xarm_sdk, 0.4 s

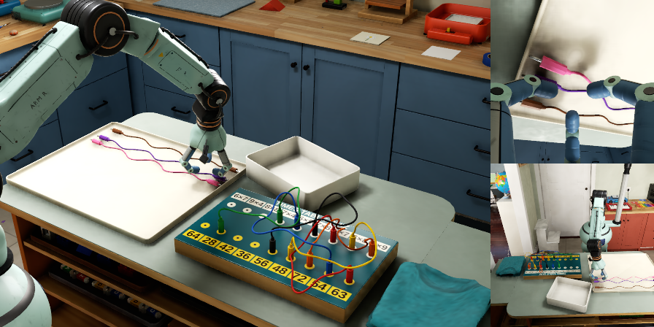R 584 -60 835, 14 21 -97, -3 98 21, 38, tips 0 -27 133, 24 14 133, -23 13 133. Base. Camera -552 -984 1669, 71 50 -49, 57 -82 -2
arm.set_servo_cartesian([584.1, -60.3, 834.7, 167.9, 8.2, 179.9])
arm.set_gripper_position(228)
arm.move_thumb(0.0, -27.1, 132.8)
arm.move_index(23.5, 13.6, 132.7)
arm.move_middle(-23.2, 13.5, 132.6)
base.move(0.0, 0.0, 0.0)

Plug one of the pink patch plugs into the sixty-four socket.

arm.set_servo_cartesian([583.1, -59.6, 821.4, 167.8, 8.6, 179.4])
arm.set_gripper_position(227)
arm.move_thumb(0.0, -26.7, 132.8)
arm.move_index(23.6, 13.7, 132.7)
arm.move_middle(-23.2, 13.9, 132.6)
base.move(-0.1, -0.2, 0.0)
